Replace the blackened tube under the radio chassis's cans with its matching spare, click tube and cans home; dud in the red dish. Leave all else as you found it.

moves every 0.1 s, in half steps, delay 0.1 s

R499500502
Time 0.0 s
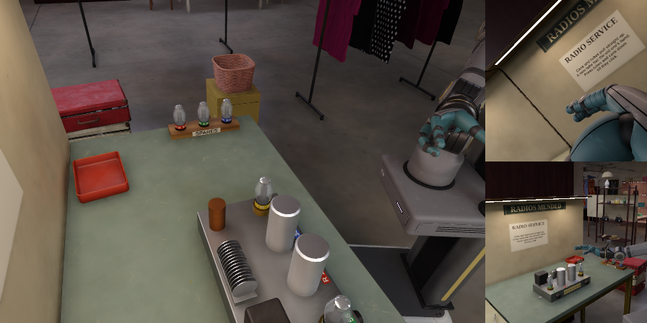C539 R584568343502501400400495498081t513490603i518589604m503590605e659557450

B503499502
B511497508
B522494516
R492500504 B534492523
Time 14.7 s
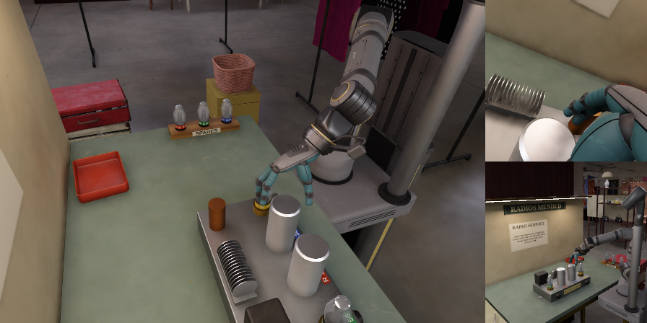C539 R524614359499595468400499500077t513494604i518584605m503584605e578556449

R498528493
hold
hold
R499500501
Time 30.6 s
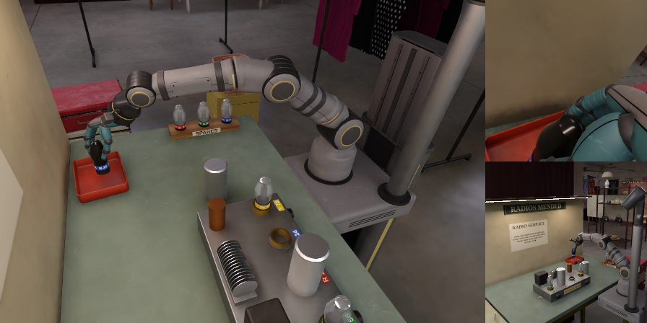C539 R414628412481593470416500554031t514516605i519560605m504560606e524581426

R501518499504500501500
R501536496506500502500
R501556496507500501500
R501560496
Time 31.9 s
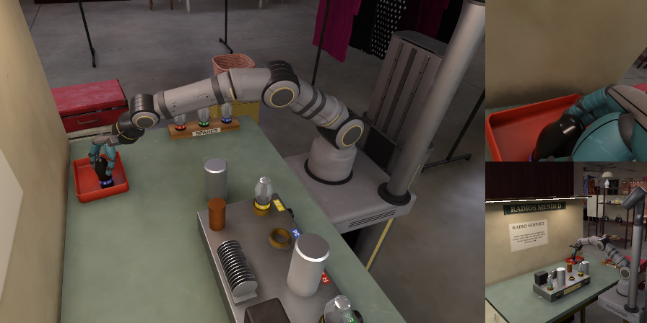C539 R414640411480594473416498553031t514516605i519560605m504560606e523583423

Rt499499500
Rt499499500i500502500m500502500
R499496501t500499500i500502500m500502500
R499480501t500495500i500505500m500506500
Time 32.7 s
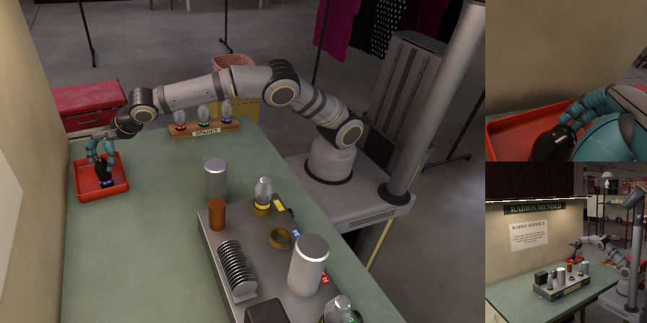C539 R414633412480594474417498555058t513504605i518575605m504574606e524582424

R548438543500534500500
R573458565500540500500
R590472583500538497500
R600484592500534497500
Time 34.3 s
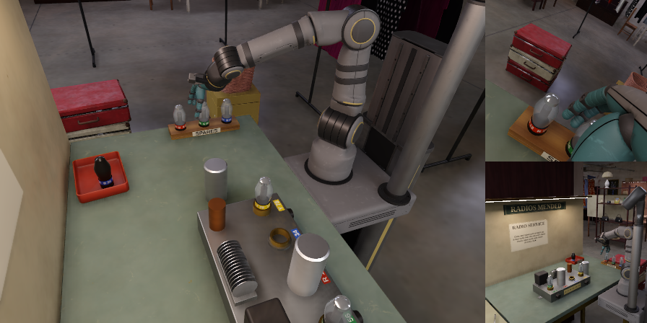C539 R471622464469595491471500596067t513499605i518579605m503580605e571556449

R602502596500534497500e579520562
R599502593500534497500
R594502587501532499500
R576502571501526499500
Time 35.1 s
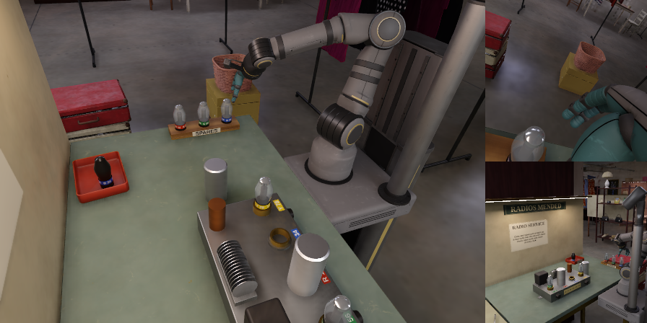C539 R499623490468595501502500600067t513499605i518579605m503580605e592562462

hold
hold
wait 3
R496500499
hold
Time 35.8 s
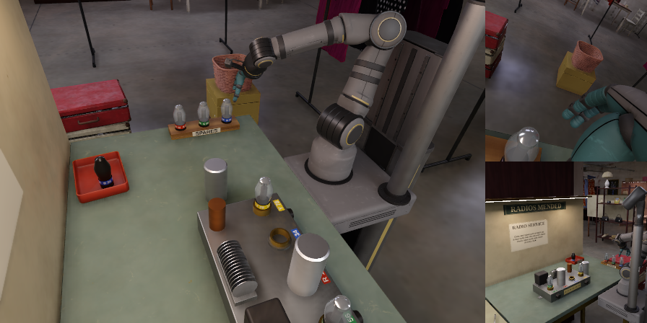C539 R499623491469595501503500600067t513499605i518579605m503580605e592562462

hold
hold
hold
R486512506t500504500i500496500m500496500
R472526513t500509501i500493501m500497500
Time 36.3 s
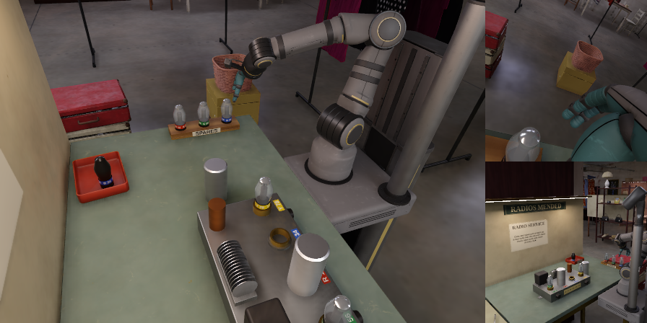C539 R499623491469595501503500600066t513500605i518579605m503579605e592561462

R464550513t500501500i500498500m500498500e444480479
R467566510t500506500i500496500m500498500
R473568506t501519498i500488499m500493499
R479558503t500501500i500499500m500498500
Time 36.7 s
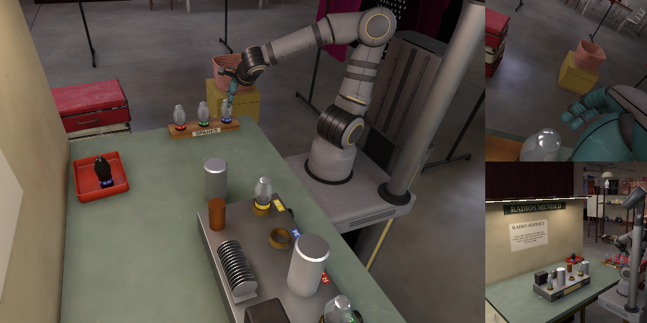C539 R494632493469595501503500600052t513509605i518572605m504575605e582558457

R486536501t500495500i500504500
R494518500m500503500
hold
Rt500497499
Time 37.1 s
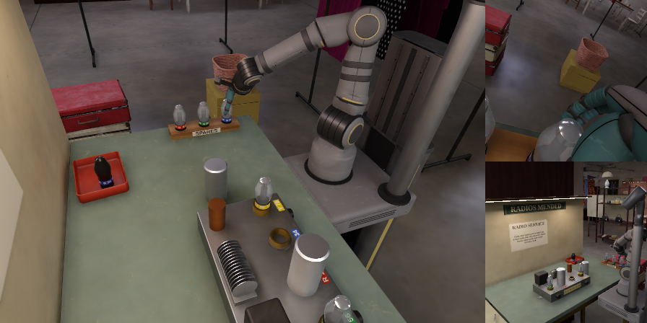C539 R492637493469595501503500600057t513505605i518575606m504575605e577557454

hold
hold
Rt500504500i500496500m500495500
Rt500506500
R497500500t500506500i500496500m500495500
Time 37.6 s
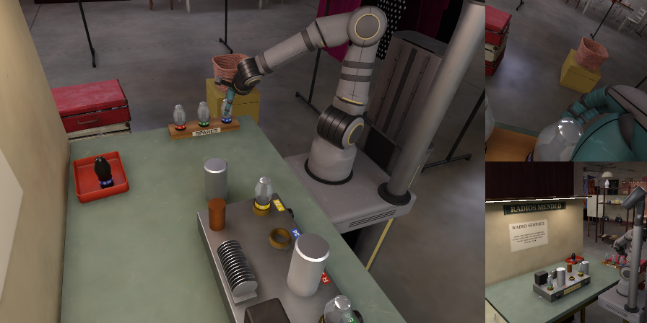C539 R492637493469595501503500600059t513504604i518575605m504575605e577557454

Rt500505500i500496500m500495500
Rt500505500i500496500m500495500
Rt500505500i500495500m500495500
Ri500495500m500495500
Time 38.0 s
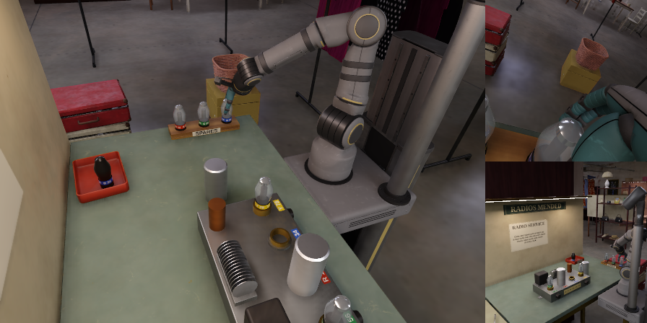C539 R492637493469595501503500600044t513511604i518569605m504567605e577557454

Rt500504500i500495500m500495500
Rt500504500i500495500m500495500
Ri500495500m500495500
Rt499499500i500494500m500501500
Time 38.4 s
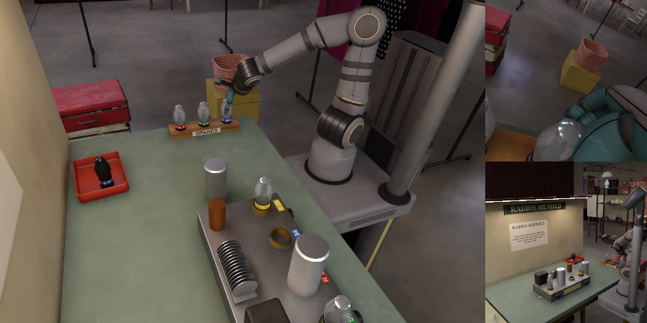C539 R492637493469595501503500600036t513514604i518563606m504563605e577557454

Rt499500500i500499500m500499500
Rt501515497i500491498m500495498
Rt503530492i499484495m500490497
Ri499483495
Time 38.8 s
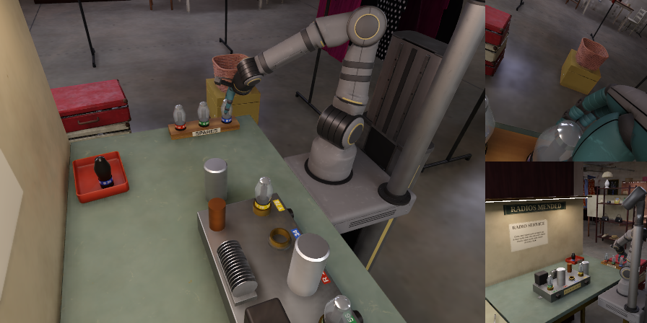C539 R492637493469595501503500600035t513514604i518561606m504562605e577557454

Rt502528492i499483495m500490497
Rm501489497e503502511
Re507506528
Re513512549
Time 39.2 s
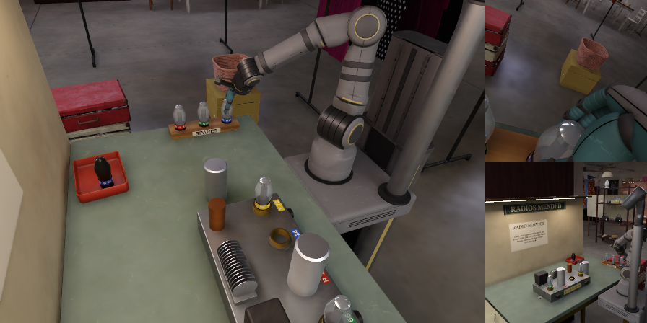C539 R492637493469595501503500600032t513516604i518560605m503561605e577557456

Re515520564
Re516526576
Re515534586
Re514542590
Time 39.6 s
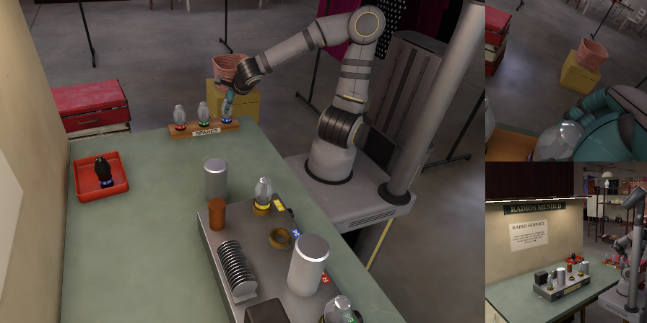C539 R492637493468595501503500600032t513516605i518560605m504561605e580561467

Re511552593
Re507562595
R499496499e504564586
R499482499e505548558
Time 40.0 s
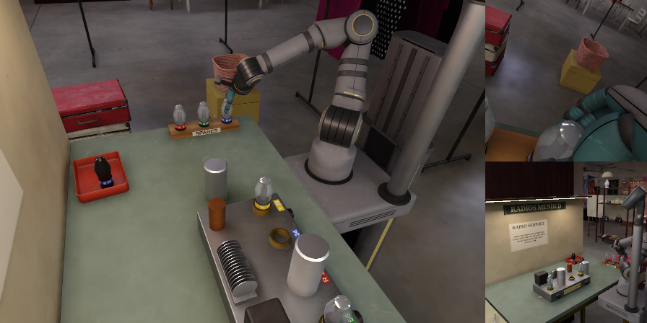C539 R492637493469595501503500600032t513516604i518560605m504561605e582570483

R499466499e510526528
R500454497500492500500e518514510
R502450489500484500500e529512507
R508446464500472500500e537518509
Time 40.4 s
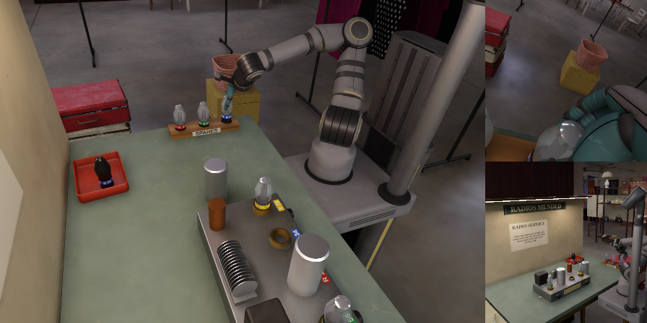C539 R492633493468595501502500600032t513516605i518560605m504561605e583574486

R515442435500462500500e540522509
R520440405500460500500e532526515
R525442388500462500500t503529490i499482494m500489497e515524519
R527448377500466500500t503533488i499479493m500488496
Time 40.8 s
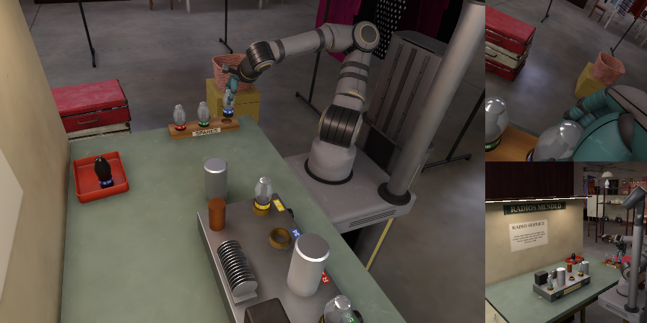C539 R494624484469595495484500599032t513516605i518560605m504561605e589577488

R529452371499468499500t504536486i499477492m500486496
R532456368499472499500t504537484i500476491m501486495
R530458366499474499500
R530460366499472499500e467476486
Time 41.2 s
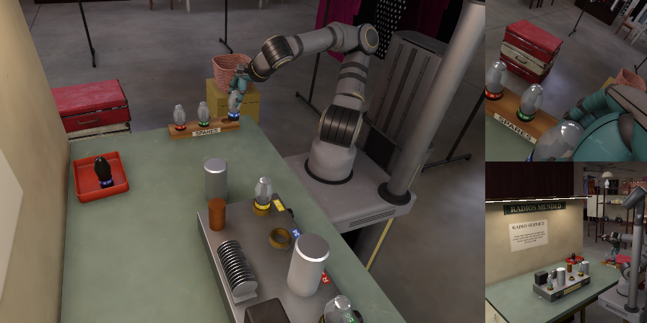C539 R500614460470595489464500593031t513517604i519560605m503561605e588577488

R529462365500468497500e459476485
R529462365499464499500e455476484
R529462365499462499500e455472476
R532462365499462499500e456466469
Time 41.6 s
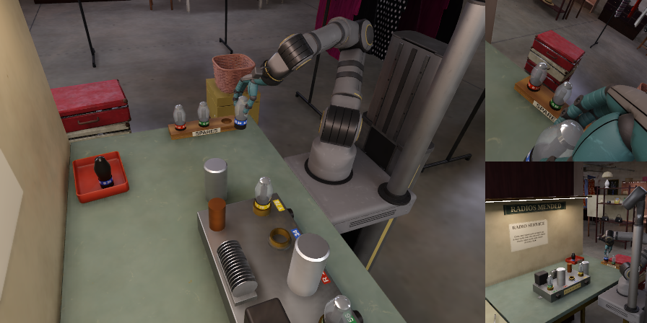C539 R505608438473595484448500586031t513517604i521560605m504562605e581572485

R532462365499464499500e455464460
R529462365499464499500e457462451
R529462365499464499500e461462444
R529462365500462500500e467462438
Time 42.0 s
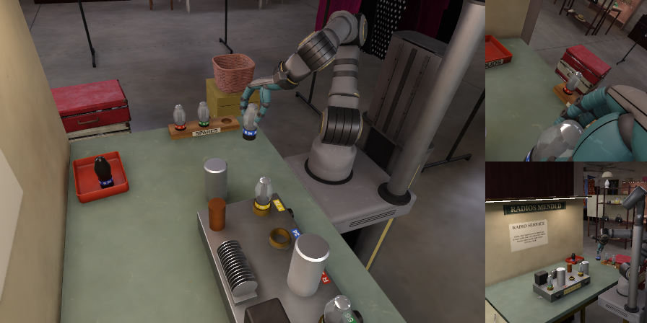C539 R510601416477595479432500573031t513517604i521560605m504562605e574566478

R530462364500462500500e472462432
R529464365500464500500e477464426
R529468365499464499500e483468423
R530478364497462500500e487474421
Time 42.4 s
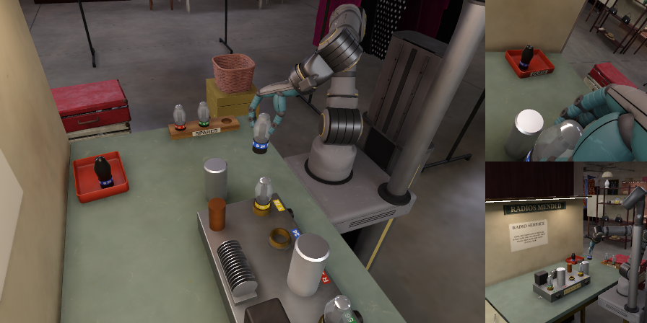C539 R515596397481595476420499559031t513517604i521560605m504562605e571561469

R529488365497460500500t505537484i496476491m500485495
R528508372497456500500
R524526382499454499500
R521552401499452499500
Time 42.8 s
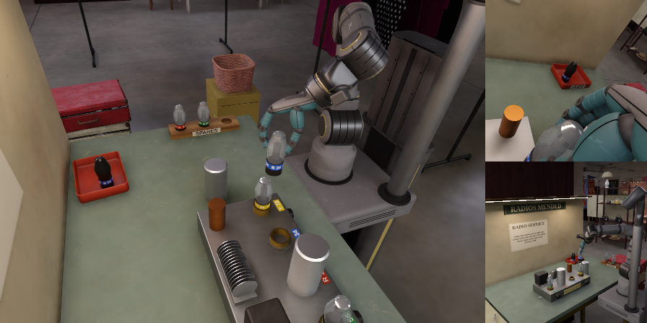C539 R521594372488595471407500537031t515517604i517560605m504561605e569557453

R515572420499450499500
R508594446499452501500
R504602466499456501500
R501594484497470500500
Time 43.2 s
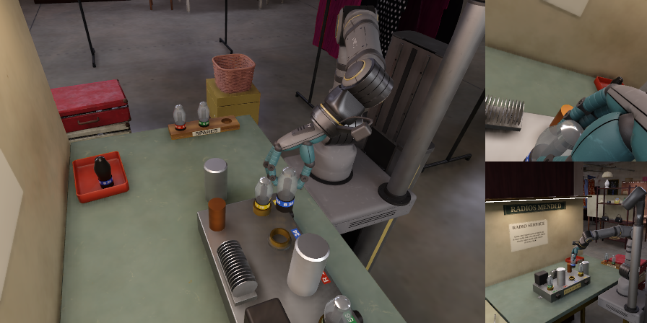C539 R524606358497595469401500510031t516517604i516560605m503560605e569556449

R498572496499482499500
R496544502t501537484
R497520503t500534487i500478493m501488496
Rt499527491i501483495m501490497
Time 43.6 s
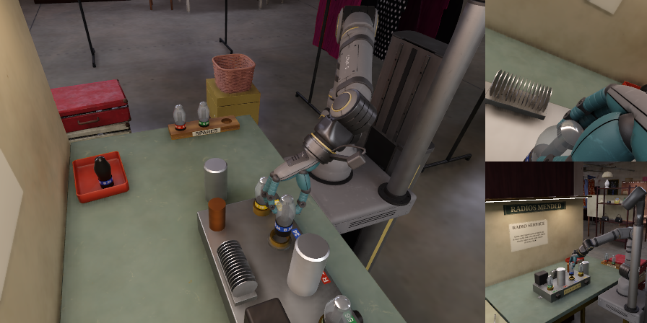C539 R525617357500595469400500500031t516517604i516560605m503560605e569556449

R499500501
hold
hold
R497502500503500500500
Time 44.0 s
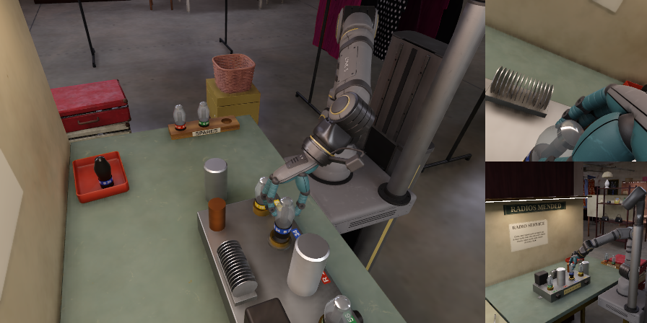C539 R525618357500595469400500500031t514517604i519560605m504561605e569556449

R497508500509500502500
R497516497511500502500
R499520499511500502500
R499526499
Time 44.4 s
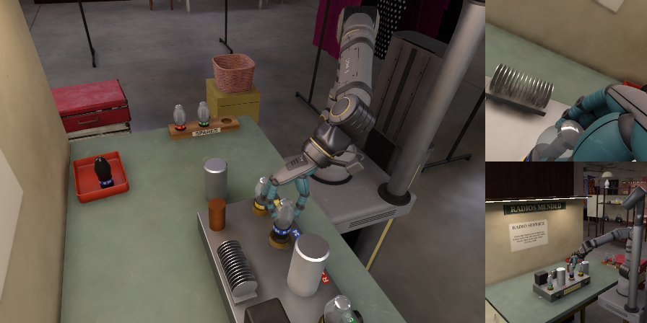C539 R524619357499596473400499500031t514517604i519560605m504561605e570556446

R499528501
R499530501
R499530501
R497530500
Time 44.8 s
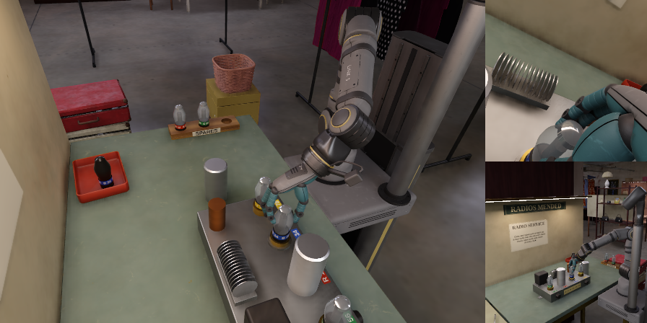C539 R524624357499597475400499499031t514517604i519560605m504561605e570556444

R497532503t501528491i498481495m500488496
R497534503t502532488i498479493m500487495
Rt503535486i498477492
Rt503537485i499475491m500486496
